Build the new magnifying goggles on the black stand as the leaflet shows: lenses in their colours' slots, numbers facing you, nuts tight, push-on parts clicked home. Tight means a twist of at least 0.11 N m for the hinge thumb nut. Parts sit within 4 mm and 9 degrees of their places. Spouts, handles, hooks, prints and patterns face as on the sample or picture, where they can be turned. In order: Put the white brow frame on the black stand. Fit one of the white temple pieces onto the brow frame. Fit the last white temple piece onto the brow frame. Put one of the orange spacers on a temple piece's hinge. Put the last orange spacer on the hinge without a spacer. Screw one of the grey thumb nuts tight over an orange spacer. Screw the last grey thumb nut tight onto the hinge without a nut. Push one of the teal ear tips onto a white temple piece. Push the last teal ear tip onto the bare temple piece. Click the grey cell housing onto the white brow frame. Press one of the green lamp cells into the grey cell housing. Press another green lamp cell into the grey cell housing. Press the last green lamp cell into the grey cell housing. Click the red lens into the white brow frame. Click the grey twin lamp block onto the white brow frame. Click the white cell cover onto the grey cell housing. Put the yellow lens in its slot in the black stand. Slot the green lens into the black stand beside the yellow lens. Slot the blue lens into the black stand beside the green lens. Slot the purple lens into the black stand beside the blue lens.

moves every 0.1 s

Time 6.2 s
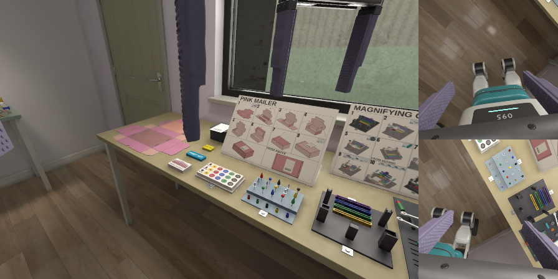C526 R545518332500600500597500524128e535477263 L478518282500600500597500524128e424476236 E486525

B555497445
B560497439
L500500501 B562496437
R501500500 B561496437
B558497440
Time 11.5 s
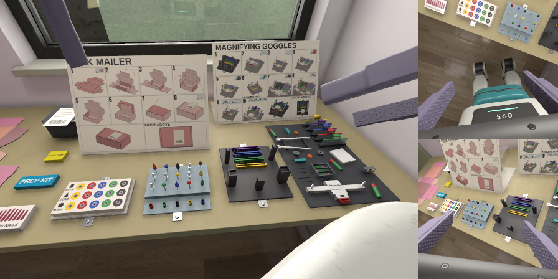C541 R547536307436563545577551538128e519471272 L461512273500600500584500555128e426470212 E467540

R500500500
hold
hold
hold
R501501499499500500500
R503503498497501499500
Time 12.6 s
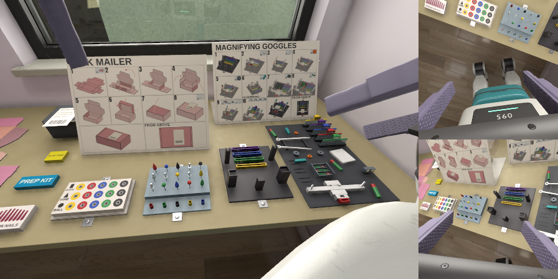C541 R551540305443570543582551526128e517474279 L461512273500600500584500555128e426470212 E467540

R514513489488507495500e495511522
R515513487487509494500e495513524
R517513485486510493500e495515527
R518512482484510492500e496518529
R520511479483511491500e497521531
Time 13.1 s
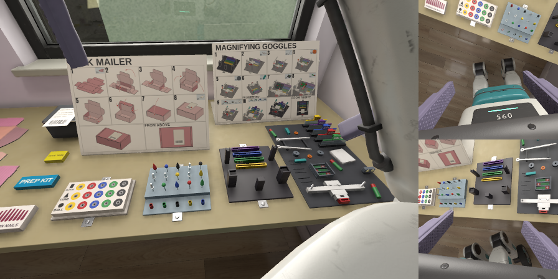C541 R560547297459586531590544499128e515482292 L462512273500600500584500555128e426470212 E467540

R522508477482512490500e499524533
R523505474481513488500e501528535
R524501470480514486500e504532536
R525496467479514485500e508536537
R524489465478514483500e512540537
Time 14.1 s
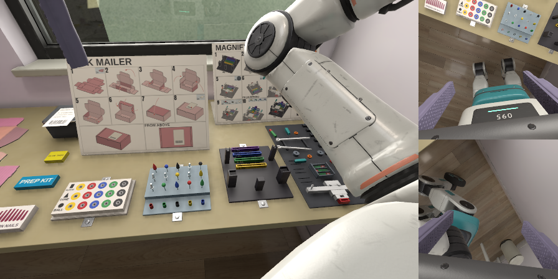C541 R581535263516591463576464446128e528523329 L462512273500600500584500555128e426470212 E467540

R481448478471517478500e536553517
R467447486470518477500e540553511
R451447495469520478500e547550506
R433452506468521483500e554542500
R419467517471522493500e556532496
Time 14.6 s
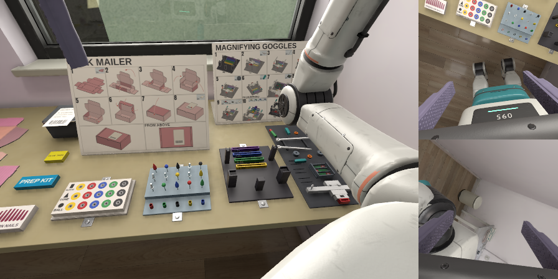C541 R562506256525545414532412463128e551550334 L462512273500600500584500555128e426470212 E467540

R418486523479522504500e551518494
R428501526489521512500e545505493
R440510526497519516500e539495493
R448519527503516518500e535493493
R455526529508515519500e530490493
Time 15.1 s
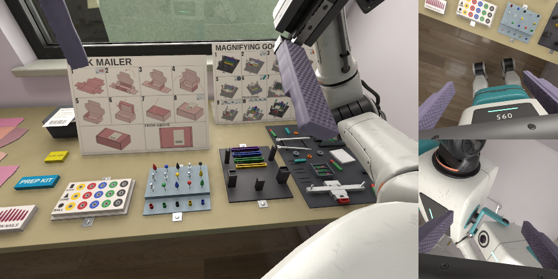C541 R521505271484519403536410476128e574554330 L462512273500600500584500555128e426470212 E467540

R462531530513513519500e526489493
R468537530518511517500e524487493
R474545532522509514500e524486492
R481554534526507510500e523487491
R490561536530503506500e519487492
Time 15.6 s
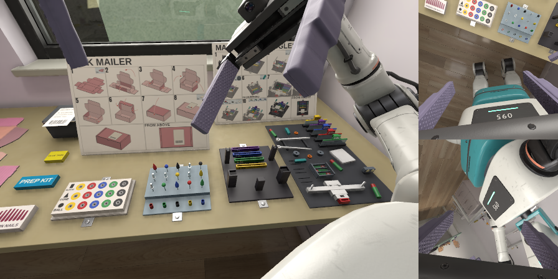C541 R504528289459542419551437442128e587548326 L462512273500600500584500555128e426470212 E467540

R500565537533499501500e516489493
R508563536533497496500e513489494
R515555534530495492500e509489496
R519546532527494490500e507490497
R521538531525494490500e503491498
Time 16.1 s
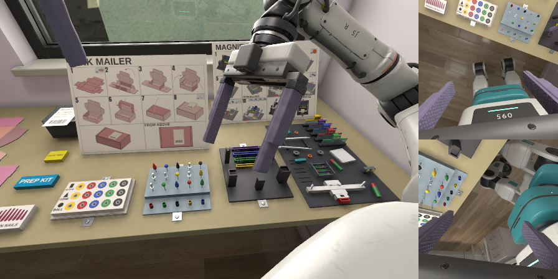C541 R509559308469582452554474420128e593541323 L461511273500600500584500555128e426470212 E467540

R521531529523495490500e504493498
R521525527520495490500e503494498
R520519525517495490500e502495498
R519514523515496491500e501495499
R517510520514497492500e501497499
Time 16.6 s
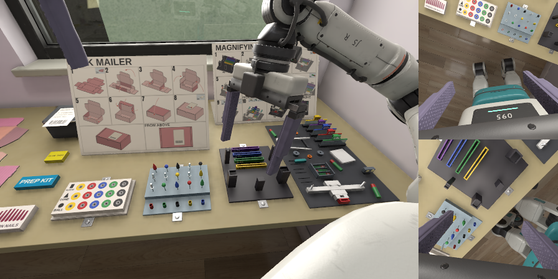C541 R519572321487597481559492419128e595539322 L462512273500600500584500555128e426470212 E467540

R514507517511498493500e501496499
R512505514509498494500
R509503511507498495500
R507502507505499496500
R504501504503499498500
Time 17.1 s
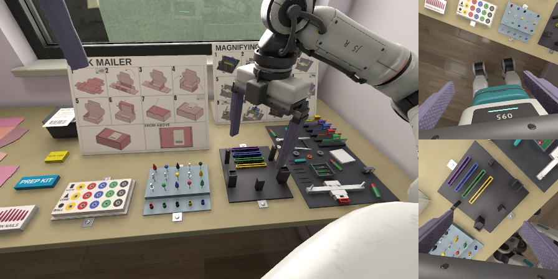C541 R526575329499600499561499421128e595538322 L462512273500600500584500555128e426470212 E467540

R501500502
hold
hold
R504494500500498500500
R510489499500495500500
R524492498500488500500
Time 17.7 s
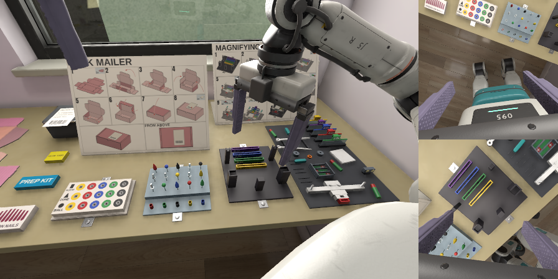C541 R529573330500600500565500424128e596537321 L461512273500600500584500555128e426470212 E467540

R538498497500481500500
R548500496500476500500
R552500496500474499460
R553500496500473499460
R553500496500473499460e532500454
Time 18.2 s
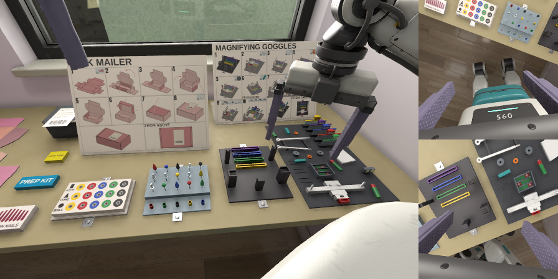C541 R551573328500600500589500454128e617537301 L462512273500600500584500555128e425470212 E467540

R553500496500473500460e527501451
R551504496499473500460e523494448
R545517496500476499472e518485446
R536529497500481498500e512479451
R522538498500489499500e505480465
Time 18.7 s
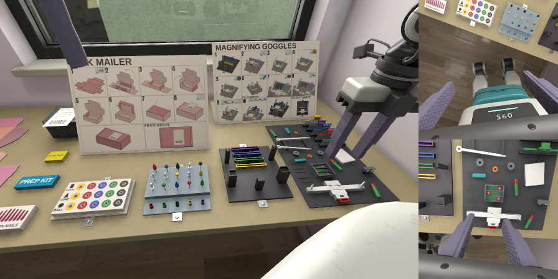C541 R578577326499600500600501499052e628532272 L461512273500600500584500555128e425470212 E467540

R509540500501495499500
R502533500
R500522500
R500510500
hold
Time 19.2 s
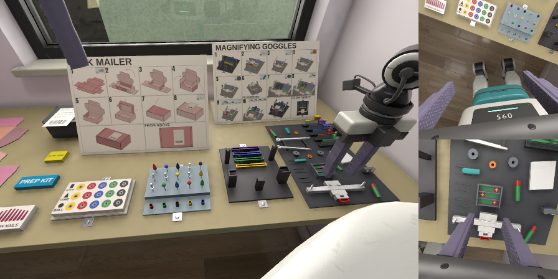C541 R582594326501600500600499507052e629529267 L462512273500600500584500555128e426470212 E467540

hold
R500505501
R500511501
R500514501
R500514500499500501500
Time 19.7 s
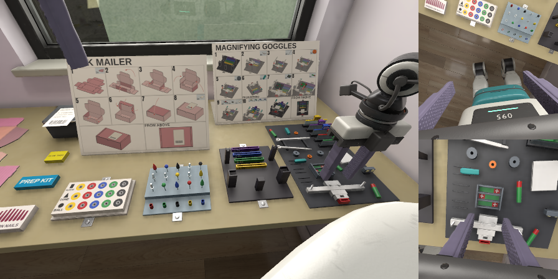C541 R582597326501600500600499507052e629528267 L462512273500600500584500555128e426470212 E467540

R500512500
R500511501
R500510500
R500508500
R500505500
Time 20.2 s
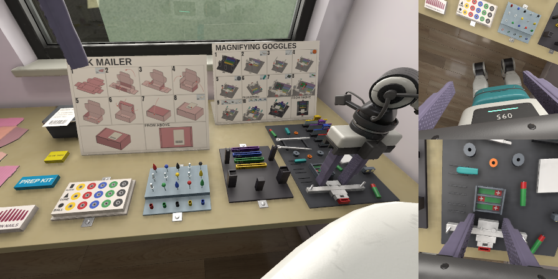C541 R582604326500600499600500507052e628528268 L462512273500600500584500555128e426470212 E467540

hold
hold
R500499500501500500460
R501499500501500500460
R501500500500500500460
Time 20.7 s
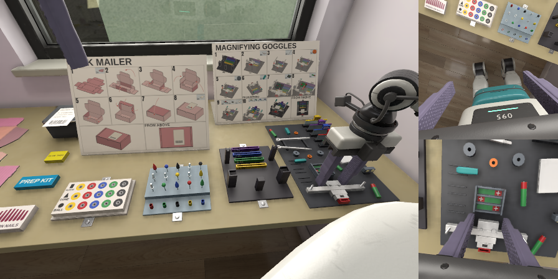C541 R582604326500600500600500507052e628528267 L461512273500600500584500555128e426470212 E467540

hold
R499500500500500500462
hold
R500500500
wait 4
R500493500
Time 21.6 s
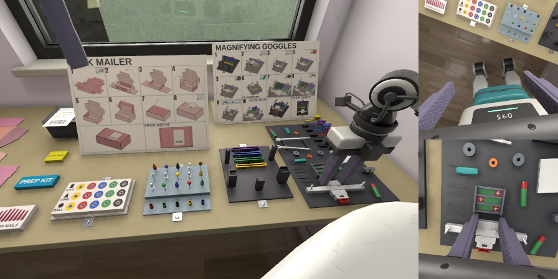C541 R582604326500600500600500507037e628528267 L462512273500600500584500555128e426470212 E467540

R500485500
R498473500e500504501
R493465500e499505507
R480466502e496505522
R468473504e494507534
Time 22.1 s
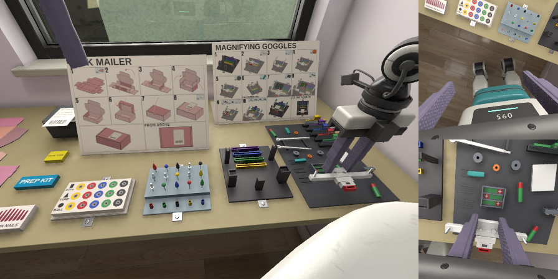C541 R578590326500600501600500507037e628529271 L461512273500600500584500555128e426470212 E467540

R458485505
R453495506
R452500506499499500500
R452500506
R452500505
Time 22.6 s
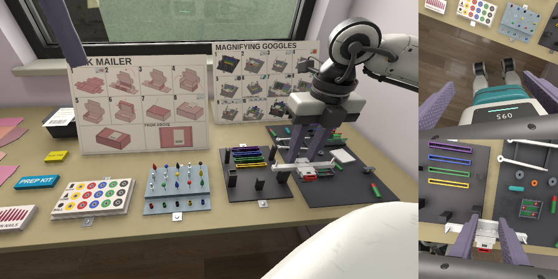C541 R553586329501600500600500508037e618536298 L462511273500600500584500555128e426470212 E467540

R452500505501499501500
R455501505
R461502505
R475507503
R489511501
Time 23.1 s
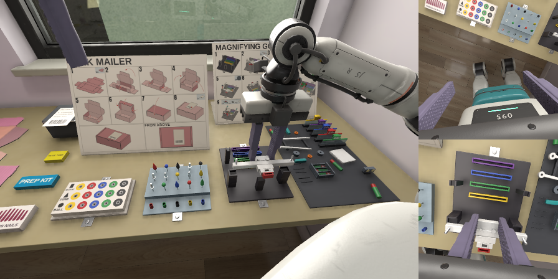C541 R532587332500600500600500508037e601544317 L462512273500600500584500555128e426470212 E467540

R497508500
R500503500
hold
hold
hold
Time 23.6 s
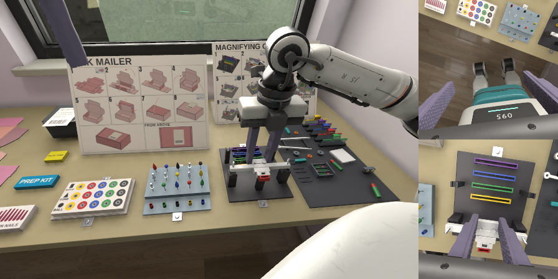C541 R531589332500600500600500508037e601545317 L462512273500600500584500555128e426470212 E467540

R501501501504500500500
R502502501508499499500
R501503501506499499500
R500503500
R499502500
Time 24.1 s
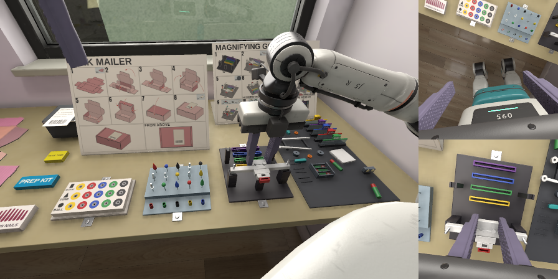C541 R531591332501600508600499509037e602544316 L461512273500600500584500555128e426470212 E467540

R498501500
R498501500500500501500
R499501500500500502500
R500501499
R500501498
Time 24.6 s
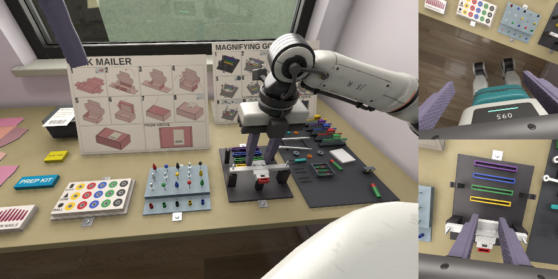C541 R531591332499600508600500509037e603544316 L461512273500600500584500555128e426470212 E467540

R500500497
R500501497
R500502499497500500500
R500504500494500500500
R500505500494500499500
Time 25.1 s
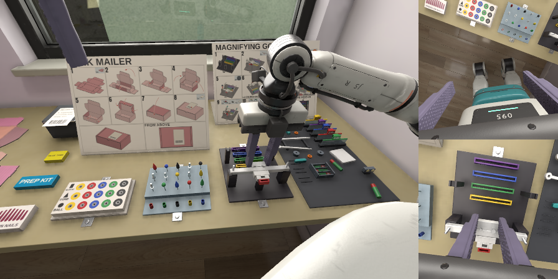C541 R531592332499600503600501509037e603545316 L462512273500600500584500555128e426470212 E467540

R500505501495500499500
R500503501497500500500e501497500
hold
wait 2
R500500500500500500510
R500500500500500500509
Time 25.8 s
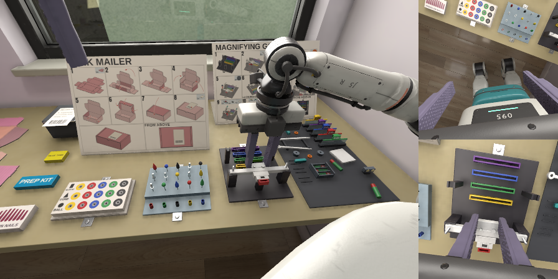C541 R531593332499600499600501509037e602544316 L461512273500600500584500555128e426470212 E467540

hold
hold
hold
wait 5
R501492501
R503484503500503500500
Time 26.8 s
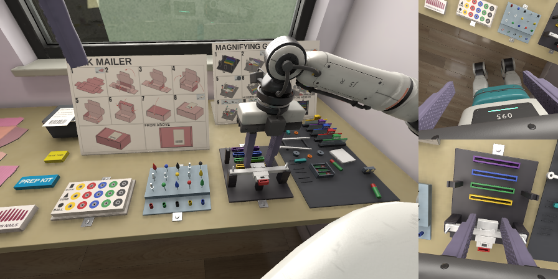C541 R531592332499600499600501509046e602544316 L462512273500600500584500555128e426470212 E467540

R510482510500512500500
R518485520500523500500
R525491527499532500500
R530497532499537499500
R532500534500539499500
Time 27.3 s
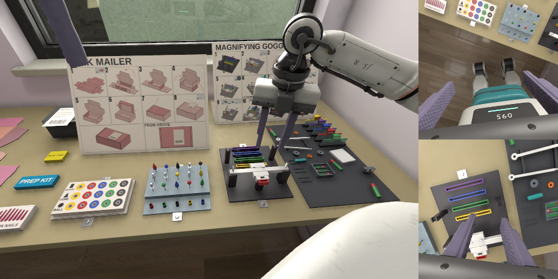C541 R542585344499600498593500463046e606542313 L462512273500600500584500555128e426470212 E467540

R532501534501540499472
R532501533501540499500
R532500534501539499500
R532501534501539499500
R531505532501538499500
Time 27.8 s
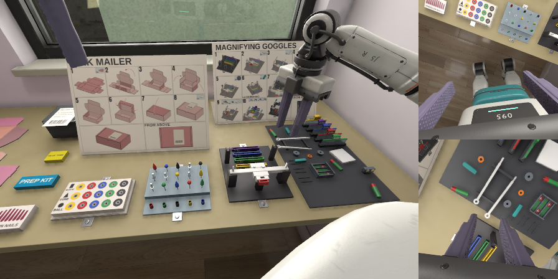C541 R559586362500600499542499409031e609541311 L462512273500600500584500555128e426470212 E467540

R524516526501530499500
R516526518501521500500
R508526510501511500500
R503520503
R500510500
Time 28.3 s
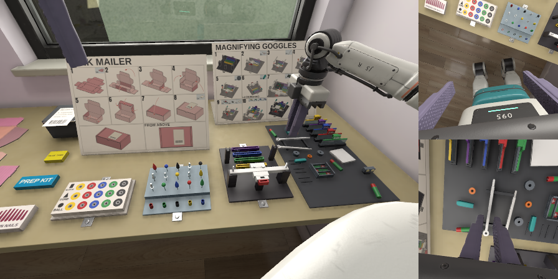C541 R567597371500600499509499400018e609542310 L461511273500600500584500555128e426470212 E467540

R500503500
R500500500
hold
R500501500
R500506500
R500511500
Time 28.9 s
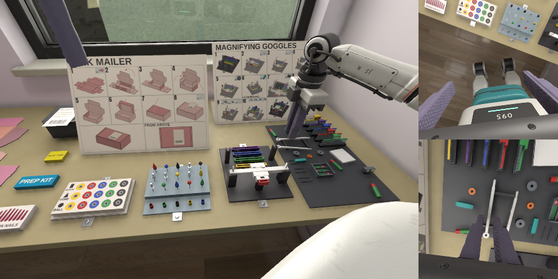C541 R567598371500600500509500400018e610542309 L461512273500600500584500555128e426470212 E467540

R500513499
R500511500
R500506500
hold
hold
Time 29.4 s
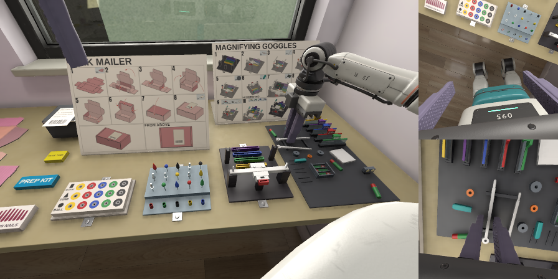C541 R568603370500600500509500400018e610543309 L462512273500600500584500555128e426470212 E467540

R500499500500500500482
hold
hold
hold
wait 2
R499492500
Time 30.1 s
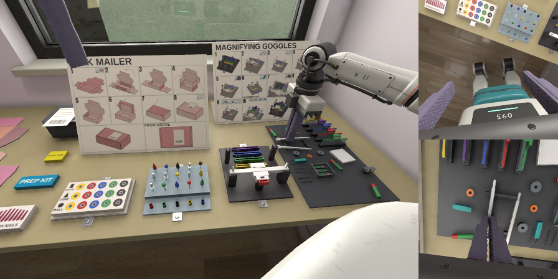C541 R568603370500600500509500400004e610543309 L462512273500600500584500555128e426470212 E467540

R499482500
R499470499
R497461497500497500500
R486461490500488499500
R474467483500478499500
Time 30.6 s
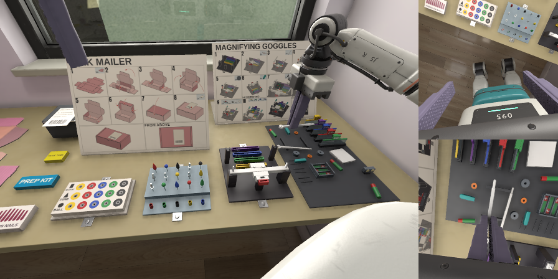C541 R564586368500600500517500401004e608542311 L461512273500600500584500555128e426470212 E467540

R464481476500470500500e491498510
R459493472499466500500e491499509
R457499471499464500500
R456501471499463500500
R456501471499463500500
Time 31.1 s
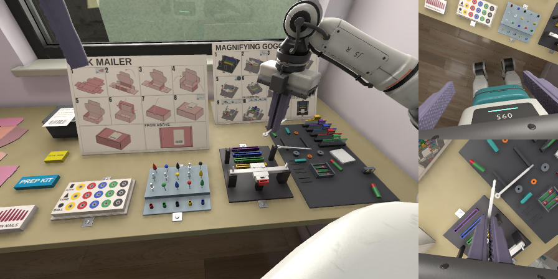C541 R545581356501600501568500426004e601542317 L462512273500600500584500555128e426470212 E467540

R456500470499463501500e479500516
R456500471499464501500e477494516
R457500472499465500500e476489516
R461501474499468500500e476489514 Le498497499
R467502478499473501500e479491511 Le499501500
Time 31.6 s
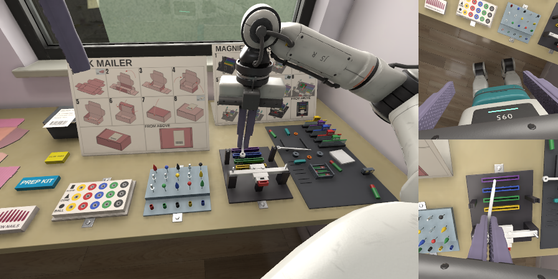C541 R521582340501600500599499486004e588540326 L462512273500600500584500555128e425470212 E467540

R479507486499483501500e488494506 Le500503500
R490511494500492501500e498498501
R497508498
hold
R500500500500500500500
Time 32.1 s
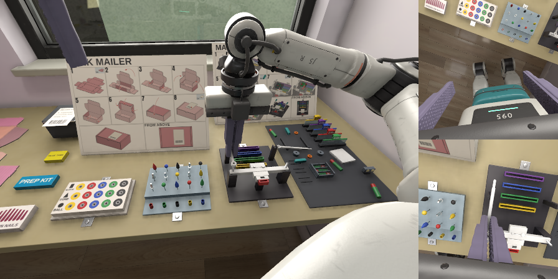C541 R513585334500600500600500509004e585538327 L461511273500600500584500555128e426470212 E467540

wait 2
R500501501
R500503501
R500505500
R500505500
R500505500
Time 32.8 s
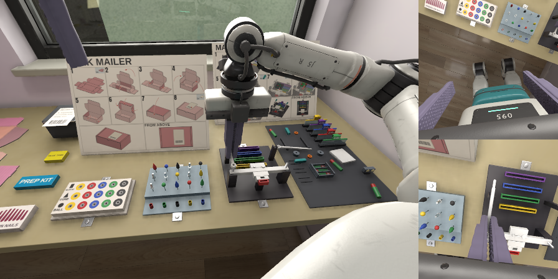C541 R513587335500600500600500509004e585538327 L462512273500600500584500555128e426470212 E467540

R500505500
R501504500
R501504500
R500505500
R500505500
